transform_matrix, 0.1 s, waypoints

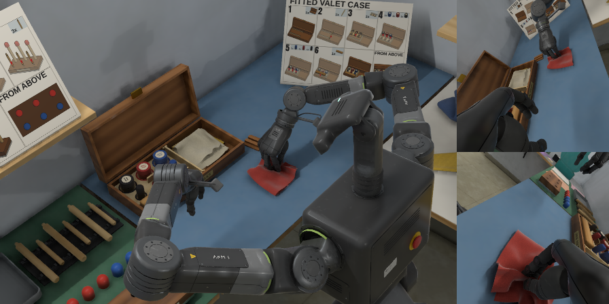R 460 -206 18, 1 0 -100, 0 100 0, 0, tips 15 37 126, 27 48 125, 7 51 126, -10 40 59, -21 40 53. L 430 157 183, 0 0 -100, -53 85 0, 43, tips 15 -18 124, 24 -76 125, 6 -76 125, -10 -40 66, -21 -40 59. Base. Camera -484 926 1496, 51 -51 -69, -73 -68 -5
right matrix: -1.000 0.001 0.008 0.460 0.001 1.000 0.003 -0.206 -0.008 0.003 -1.000 0.018; gripper: 0.000; thumb: 0.015 0.037 0.126; index: 0.027 0.048 0.125; middle: 0.007 0.051 0.126; ring: -0.010 0.040 0.059; little: -0.021 0.040 0.053
left matrix: -0.849 -0.528 -0.001 0.430 -0.528 0.849 0.001 0.157 0.000 0.001 -1.000 0.183; gripper: 0.043; thumb: 0.015 -0.018 0.124; index: 0.024 -0.076 0.125; middle: 0.006 -0.076 0.125; ring: -0.010 -0.040 0.066; little: -0.021 -0.040 0.059
base: 0.000 0.000 0.000

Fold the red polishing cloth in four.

right matrix: -1.000 0.001 0.005 0.460 0.001 1.000 0.000 -0.206 -0.005 0.000 -1.000 0.018; thumb: 0.019 0.072 0.111; index: 0.019 0.035 0.119; middle: 0.005 0.037 0.117; ring: -0.010 0.041 0.057; little: -0.021 0.041 0.052
left matrix: -0.854 -0.520 -0.002 0.431 -0.520 0.854 0.005 0.158 -0.001 0.005 -1.000 0.182; index: 0.023 -0.076 0.125; little: -0.022 -0.040 0.058
